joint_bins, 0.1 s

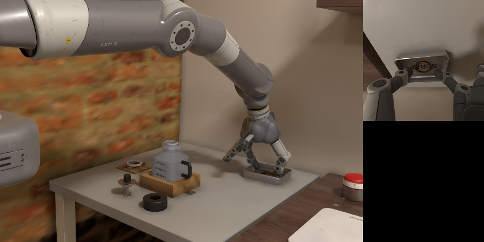R joints 12 80 23 39 -43 51 -92, 912 -67 37, 36 -3 -93, 8 100 0, 52, tips 0 -39 176, 30 125 157, 0 36 178, -30 123 158. Torso joints 912. Base. Camera -159 -594 420, 76 61 -21, 63 -78 3

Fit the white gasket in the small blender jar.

128 124 128 132 128 128 129 88 128 128 128 128 128 128 128 128 128 128 128 128 128 128 128 128
